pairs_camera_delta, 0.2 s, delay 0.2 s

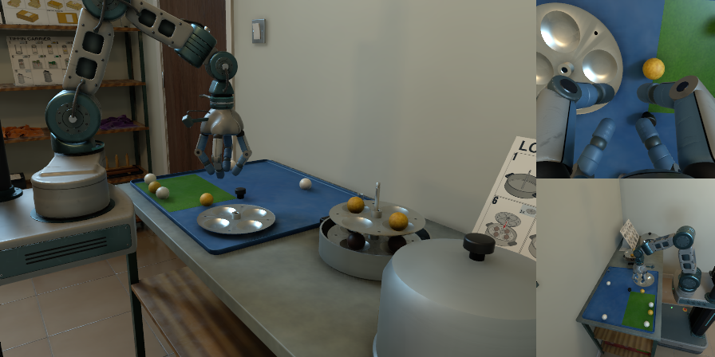R -116 -25 1138, -1 96 29, 14 -29 95, 43, tips 0 -31 157, 31 0 157, 0 31 157, -31 0 157. Base. Camera 1243, 1 -96 -29

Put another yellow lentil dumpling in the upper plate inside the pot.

position x=-47 y=+24 z=+30 rotation rx=+0.1 ry=-0.1 rz=+0.2 grip=+1 thumb thumb_x=+0 thumb_y=+1 thumb_z=+0 index index_x=+0 index_y=+0 index_z=+0 middle middle_x=+0 middle_y=+0 middle_z=+0 ring ring_x=+0 ring_y=+0 ring_z=+0 | base forward=+0 left=+0 turn_left=+0.0
